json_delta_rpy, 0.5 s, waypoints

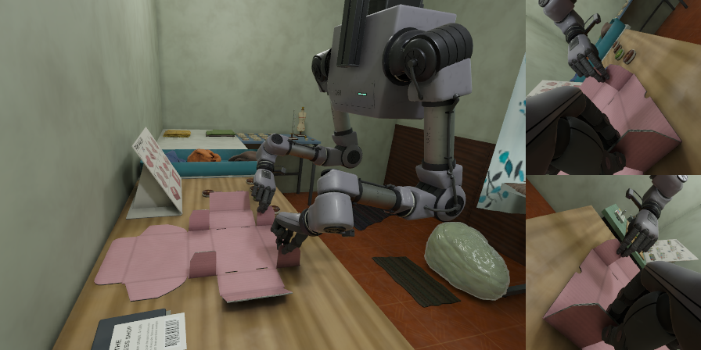R 295 -114 848, 31 18 -93, 7 98 21, 0, tips 14 40 123, 21 52 125, 5 53 125, -11 40 63, -27 38 58. L 303 130 847, 29 -20 -94, 0 98 -21, 0, tips 14 -38 123, 21 -50 125, 5 -51 125, -11 -40 63, -27 -38 57. Base. Camera 564 726 1256, -29 -91 -31, -96 29 6

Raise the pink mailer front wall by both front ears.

{"right": {"position": {"x": 25.4, "y": -2.3, "z": 0.0}, "rotation": {"roll": 2.0, "pitch": 18.2, "yaw": 4.2}, "thumb": {"thumb_x": 4.6, "thumb_y": 27.5, "thumb_z": -13.2}, "index": {"index_x": -1.0, "index_y": -15.9, "index_z": -6.9}, "middle": {"middle_x": 0.0, "middle_y": -15.0, "middle_z": -8.5}, "ring": {"ring_x": 0.0, "ring_y": 1.0, "ring_z": -4.9}, "little": {"little_x": 0.0, "little_y": 0.0, "little_z": -2.8}}, "left": {"position": {"x": 25.4, "y": -2.3, "z": 0.0}, "rotation": {"roll": -0.4, "pitch": 18.1, "yaw": -3.8}, "thumb": {"thumb_x": 4.5, "thumb_y": -28.2, "thumb_z": -13.4}, "index": {"index_x": -0.9, "index_y": 14.1, "index_z": -6.7}, "middle": {"middle_x": 0.0, "middle_y": 13.5, "middle_z": -7.6}, "ring": {"ring_x": -0.1, "ring_y": -1.0, "ring_z": -5.5}, "little": {"little_x": 0.0, "little_y": 0.0, "little_z": -3.7}}}
